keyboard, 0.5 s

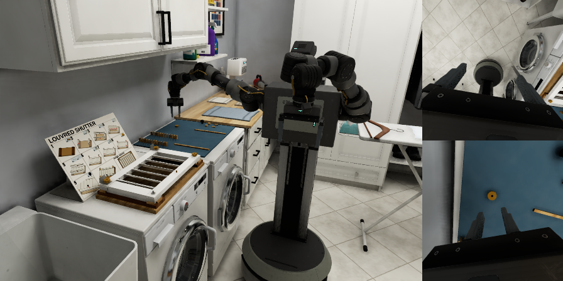R -248 589 1980, 0 100 0, 99 0 11, 38. L 292 356 911, 0 100 0, -92 0 40, 110. Base. Camera 692, 0 37 93, 100 0 0

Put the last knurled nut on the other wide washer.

R> d1 f29 w15 e2
